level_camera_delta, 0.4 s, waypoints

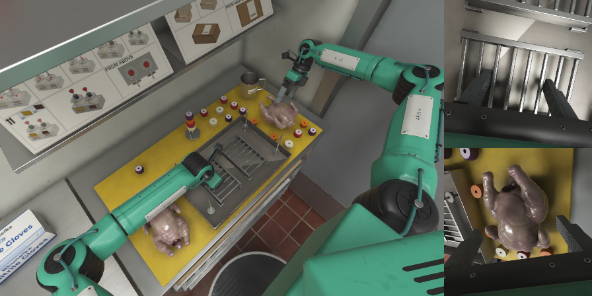R 271 739 705, -29 91 -29, 65 41 64, 110. L -28 812 359, 25 94 24, 69 1 -72, 78. Base. Camera 856, 0 86 52, 100 0 0

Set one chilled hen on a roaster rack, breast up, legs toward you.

R497514496 L496484495499499500500 B500500500
